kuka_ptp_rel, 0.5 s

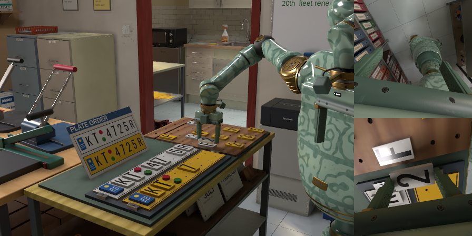R joints 53 112 -85 108 -100 61 123, 215 -592 75, 1 1 -100, -56 83 0, 75. L joints 138 59 -107 119 160 -121 100, 364 266 357, 0 0 -100, 0 -100 0, 110. Torso joints 374. Base. Camera 939 810 629, -37 -89 -28, -92 38 -1

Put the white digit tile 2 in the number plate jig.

R: PTP_REL {A1 -0.91, A2 -20.41, A3 16.69, A4 -13.70, A5 -12.49, A6 19.47, A7 1.58}
R: GRIP(65.0)
